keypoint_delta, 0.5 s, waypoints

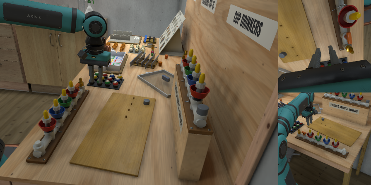R -155 390 799, -1 100 1, -99 -1 16, 25. Camera 496, 3 48 87, 100 -6 0

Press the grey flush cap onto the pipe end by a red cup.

R710538490509500472495501525
